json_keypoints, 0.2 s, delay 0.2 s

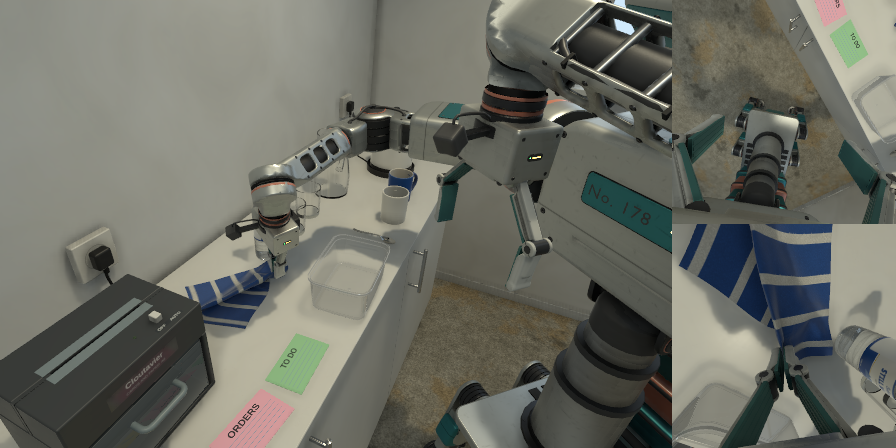R 602 -422 52, -5 -26 -96, 28 -93 24, 2. L 419 -14 349, 0 0 -100, 0 -100 0, 144. Camera 745 336 656, -30 -80 -53, -94 33 3
{"right": {"points": [608.2, -390.5, 167.3, 599.0, -412.0, 49.1, 605.1, -432.5, 54.4]}, "left": {"points": [419.0, -13.5, 468.5, 419.0, -95.7, 348.7, 418.6, 68.3, 348.4]}}

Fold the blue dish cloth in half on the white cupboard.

{"right": {"points": [605.0, -388.2, 149.0, 587.7, -387.0, 29.8, 590.3, -407.4, 31.0]}, "left": {"points": [418.7, -13.3, 468.6, 418.7, -95.5, 348.7, 418.3, 68.5, 348.5]}}
